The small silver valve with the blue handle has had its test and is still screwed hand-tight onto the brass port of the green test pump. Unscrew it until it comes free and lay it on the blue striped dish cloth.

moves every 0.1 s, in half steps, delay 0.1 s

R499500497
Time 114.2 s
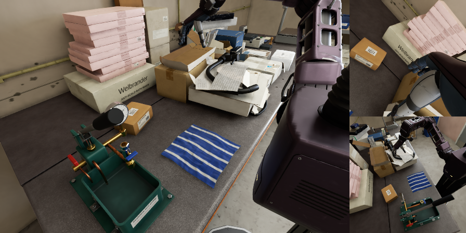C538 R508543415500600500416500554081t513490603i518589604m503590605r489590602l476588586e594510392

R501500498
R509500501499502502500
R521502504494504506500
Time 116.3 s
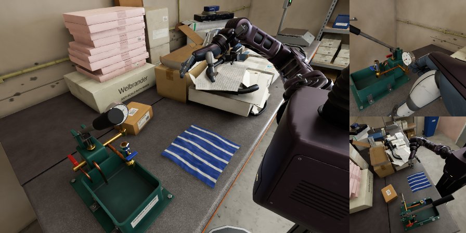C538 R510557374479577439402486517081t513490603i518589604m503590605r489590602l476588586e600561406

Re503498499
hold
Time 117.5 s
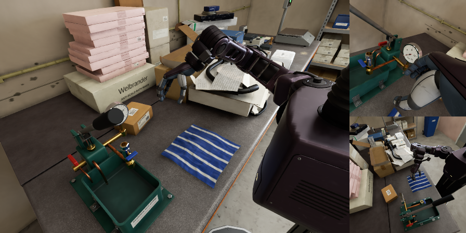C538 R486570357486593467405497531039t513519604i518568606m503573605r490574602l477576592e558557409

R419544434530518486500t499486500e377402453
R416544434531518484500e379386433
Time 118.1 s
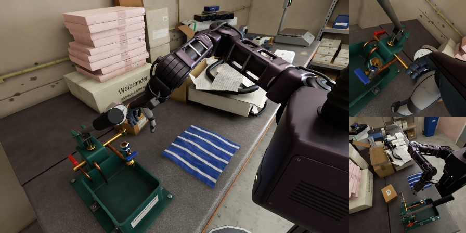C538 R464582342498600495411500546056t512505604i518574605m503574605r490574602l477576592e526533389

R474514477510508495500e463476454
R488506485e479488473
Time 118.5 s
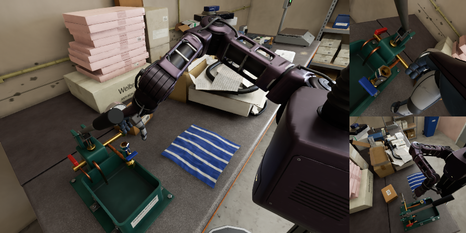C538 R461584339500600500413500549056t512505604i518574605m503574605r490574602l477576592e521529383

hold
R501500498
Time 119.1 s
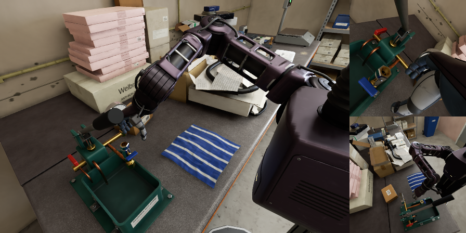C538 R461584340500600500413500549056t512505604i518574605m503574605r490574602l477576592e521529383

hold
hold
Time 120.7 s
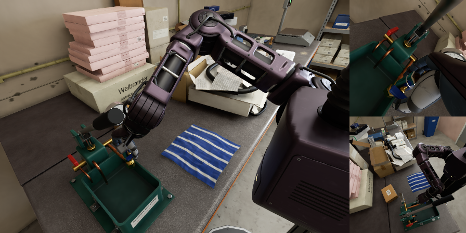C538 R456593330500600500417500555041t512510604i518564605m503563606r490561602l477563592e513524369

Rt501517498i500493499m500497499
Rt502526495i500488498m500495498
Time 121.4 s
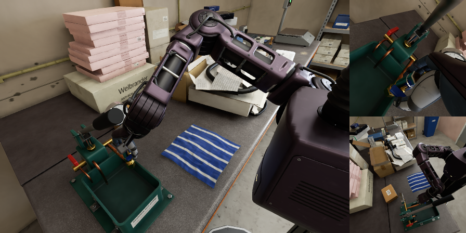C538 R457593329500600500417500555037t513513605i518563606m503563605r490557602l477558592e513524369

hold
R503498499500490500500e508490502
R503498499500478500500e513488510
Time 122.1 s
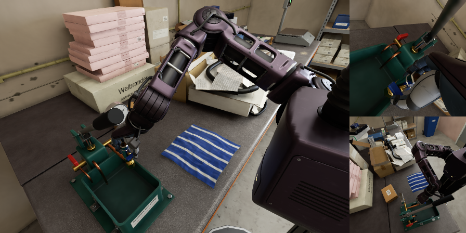C538 R457593330501600500404501527035t519514605i518562606m502562605r490556602l477558592e517524375

R504500505499436502500t491525493i499485496m502491497
R503498507500434500500
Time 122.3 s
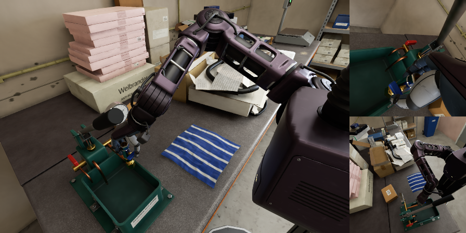C538 R457593330500600499400500507035t518515605i518562605m502563605r490556602l477558592e520525379

R500498507500434500500t491524493
R499498506500434500500
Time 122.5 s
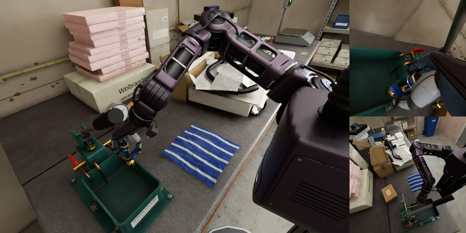C538 R457593330501600500401501484036t512514604i518561605m503564606r490556602l477558592e522527383

R498498508499436502500t499524493i499487497
R496498507500436500500
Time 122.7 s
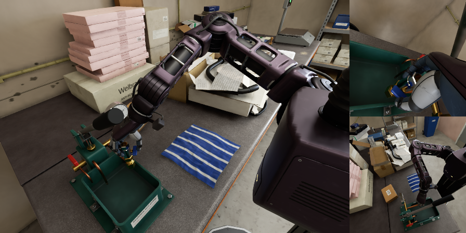C538 R458593331500600500407500464036t509514604i519561605m503564606r490556602l477558592e524529386

R496498507500436500500t503525494m501488497
R494498506500436500500
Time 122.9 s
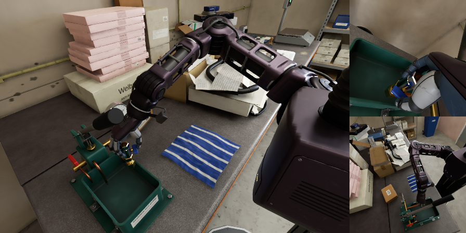C538 R457593332501600500417500445036t510514604i519561605m504564606r490556602l477558592e524533388

R494498506499434502500
R492498505499436502500
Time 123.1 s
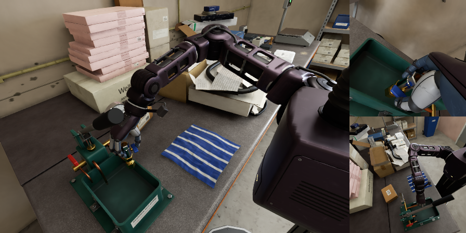C538 R457593332500600500430500428036t511514604i519561605m504564606r490556602l477558592e524539390

R493498503500436500500
R493498500500440500500e474538484
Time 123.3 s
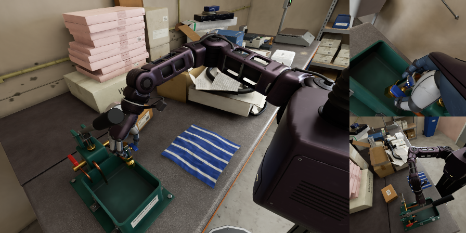C538 R457593333500600500447500415036t511514604i519561605m504564606r490556602l477558592e522545390

R493498500500448500500
R494498499500462500500
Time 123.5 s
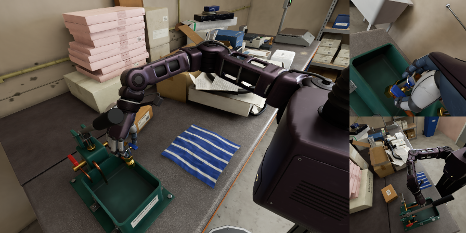C538 R457593333500600500463500407036t512514604i519561605m504564606r490556602l477558592e520548388

R495498497500478500500
Rt502525494
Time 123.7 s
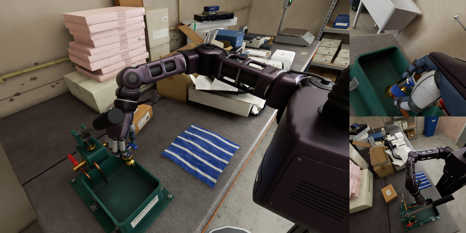C538 R456593333500600500473500404036t512514604i519561605m504564606r490556602l477558592e518549387

hold
hold
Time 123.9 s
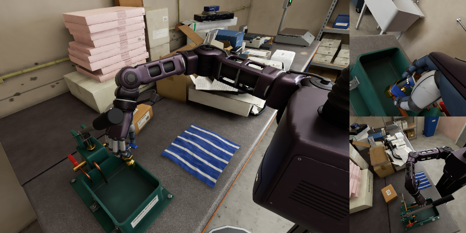C538 R456593333500600500473500404036t512514604i519561605m504564606r490556602l477558592e518549387

R497494498500504500500t501513498i498493499m500494499
R497490498500510500500t499500500i500500501m500500501
R496482495500522500500t500498500i500502500m500502500r500502500l500502500
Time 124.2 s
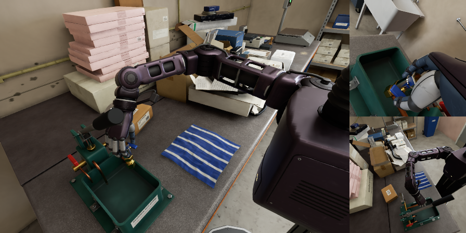C538 R456593333500600500471500404037t512513605i520562606m503565606r490556602l477558592e518549387

R496472495500534500500t500496499i500504499m500504499r500505500l500505500
R497476489501542498500t500496499i500504499m500505499r500506500l500506500
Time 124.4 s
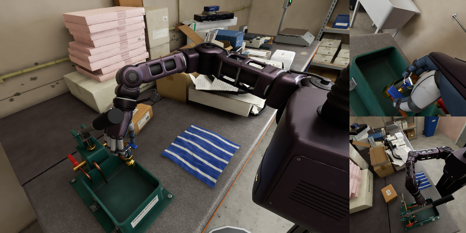C538 R455590333500600500458500409042t512511604i520565605m503567606r490560602l477561592e520546388

R499482483500546500500t501507500i498499500m500494499r500501500l500501500e513452501
R498490485500562500500t501507501i498500500m500495500
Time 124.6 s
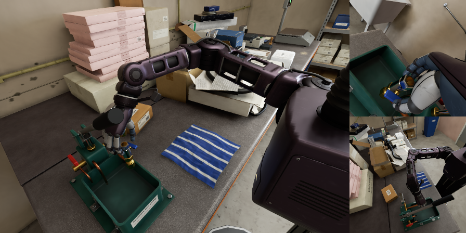C538 R455589332500600500448500415043t512511604i519566605m503567605r490561602l477563592e521542388

R499494490500580500500m500495500
R501498494500590500500t500501500i499499500e517390464
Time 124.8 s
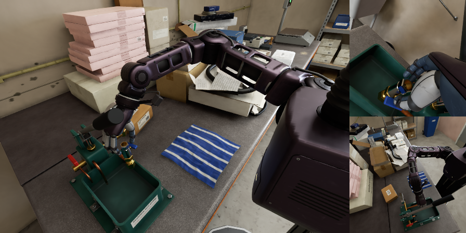C538 R455588331500600500428500431035t513516605i518565605m503563605r490560602l477561592e523535388

R501498494500592500500t500505499i500495500m500498500
R500500496498594499500t500503500m500497500e498412438
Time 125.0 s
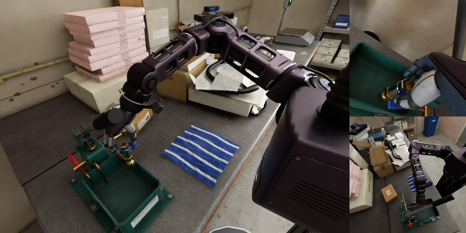C538 R455588331500600500411500455033t513517605i517563605m503562605r490559602l477561592e524523383

R500500496498602499500t500502500i500499500m500499500e483460452
R498500496500604500500t500502500i500497500m500496500r500496500l500496500
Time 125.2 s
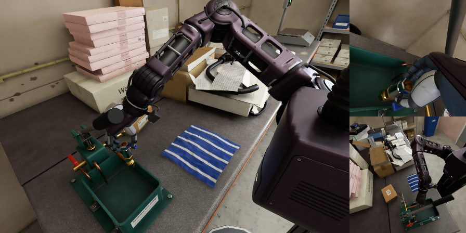C538 R455588331501600500401501485028t513519605i518561605m503560605r490559602l477561592e523518378

R497498498499600502500t500505500i500495500m500495500r500495500l500495500
R498498496500586500500m500495500r500495500l500495500
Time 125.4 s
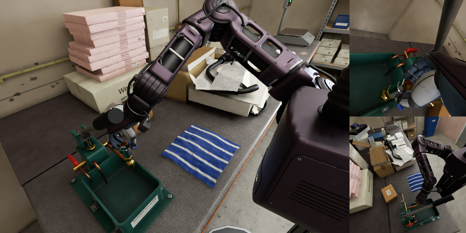C538 R455588331500600500402501520025t513521604i518559605m503558605r490556602l477558592e520517372

R500498496500564500500t500504500i500495500m500495500r500495500l500495500
R500498496502544501500t500499500i500495500m500495500r500495500l500495500
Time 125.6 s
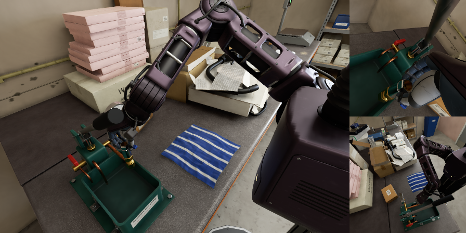C538 R455588331500600500409500542021t512522605i518556606m503555606r490554602l477555592e517516368

R499500497500524500500t500502499i500498499m500499499
R501500498500510500500t501509498i500497499m500498499
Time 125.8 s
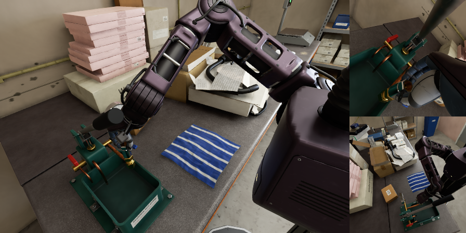C538 R455588331500600500414500551020t512522605i518555605m503555605r490550602l477552592e516515365

R503500499500500500500t501515496i500495498m500498498
R503500499500486500500m500497499
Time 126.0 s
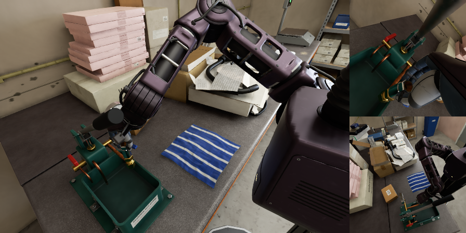C538 R455588331500600500414500551018t513524604i518555605m503555605r490550602l477552592e516515365

R501500498500468500500t500510498
R500500500500442500500e522508544
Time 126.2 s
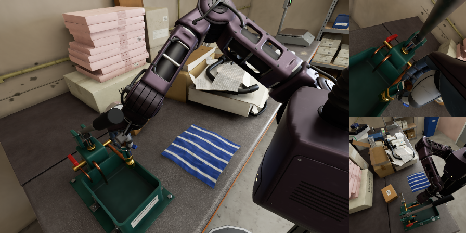C538 R455588331500600500410500544018t513524604i518555605m503555605r490550602l477552592e517516367

R500500500500414500500
R500500500500400500500t500510497
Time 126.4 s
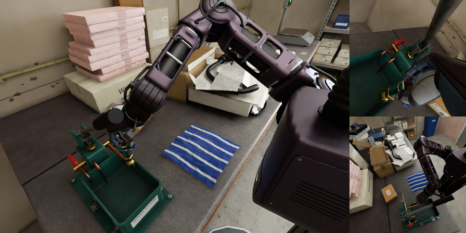C538 R455588331500600500402500519018t513524605i518554605m503554605r490550602l477552592e520517373

R501500498500396500500t500512497i499495499m500496499
R500500500500402500500t500513496i499494499
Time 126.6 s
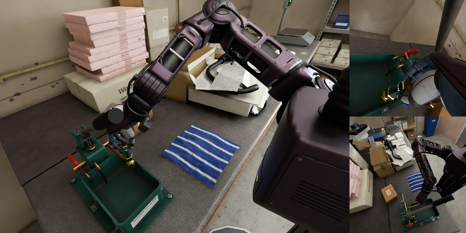C538 R455588331500600500401500485017t514524604i518555605m503555605r490550602l477552592e523521380

R499500497500404500500i499493498
R499500497499406502500t499513496m501495498e495608551
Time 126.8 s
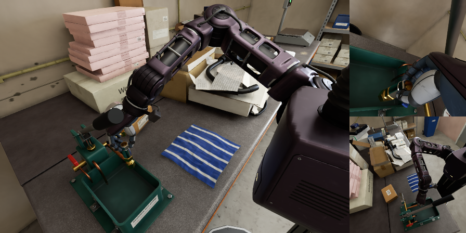C538 R455588331500600501411501455017t514525604i518555605m503554605r490550602l477552592e524526384

R498500499497402501500
R500500500498400499500i500494498m501496498
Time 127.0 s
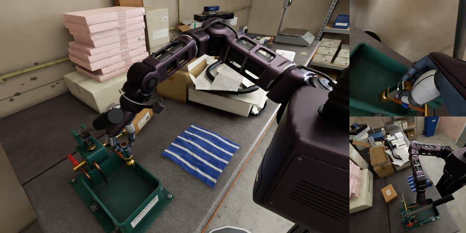C538 R455588331500600500435500424017t514525604i518554605m503554605r490550602l477552592e523538389

R499500497498410499500
R499500497500430500500t498512496
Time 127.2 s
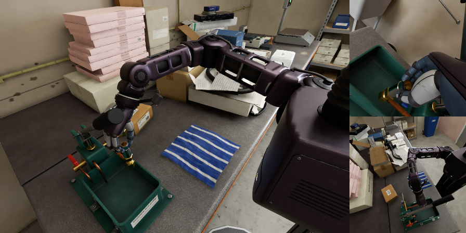C538 R455588331500600500454500411017t514525604i518554605m503554605r490550602l477552592e520545388

R499500497500458500500t499506498i500497499m500498499
R500500496500484500500t500499500i500501500m500501500
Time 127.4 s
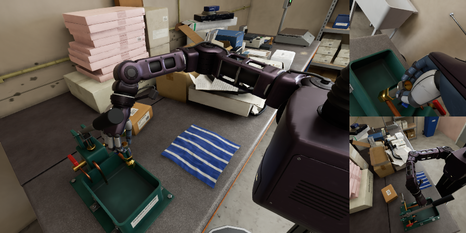C538 R455588331500600500470499405017t514525604i518555605m503555605r490550602l477552592e517548386

R500500496500508500500t500498500i500503500m500502500r500503500l500503500
R500500496501524498500t500496500i500504500m500504500r500505500l500505500
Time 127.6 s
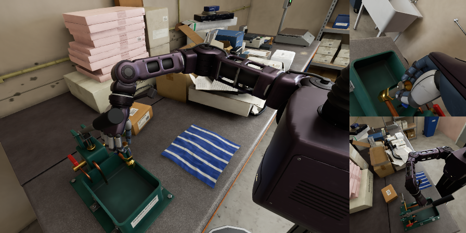C538 R455588331500600499469499405020t514523605i518556605m503555605r490551602l477552592e518548386

R499500497501548498500e523468516
R500498496501576498500t500498500
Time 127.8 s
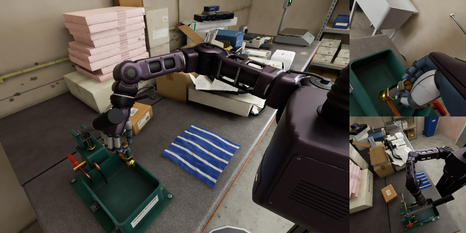C538 R455588331500600500451500413025t514520604i518558605m503558605r490555602l477556592e519546387

R502498497500594500500t499499500r500506500l500506500
R503498495500598500500t499499500r500505500l500505500e523408489
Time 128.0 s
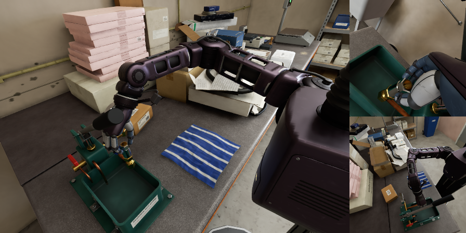C538 R455588331500600500432501427026t514520604i518559605m503559605r490556602l477558592e522539389

R500498496500600500500
R499498494500598500500
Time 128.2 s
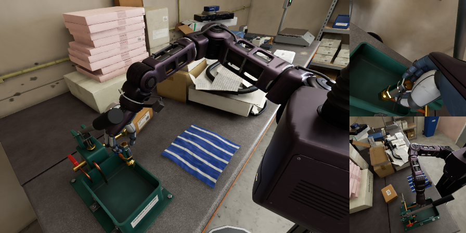C538 R455588331501600500412501453026t513520604i518559605m503559605r490559602l477561592e524530386

R499498494499600502500
R498498496499606502500
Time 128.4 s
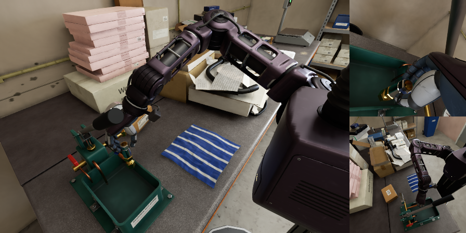C538 R455588331501600500401501483027t513519604i518559605m503559605r490560602l477561592e523524382

R497498498500610500500t499505500i499497500m500496500r500495500l500495500e464464429
R498498496500592500500
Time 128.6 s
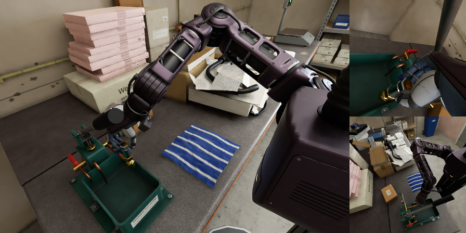C538 R455588331500600500404500527023t513521604i518557605m503557605r490557602l476559592e519520375

R500500496500570500500t500505500i500497500m500496500r500495500l500495500
R502500497500544500500t500499500i500497500m500496500r500494500l501494500
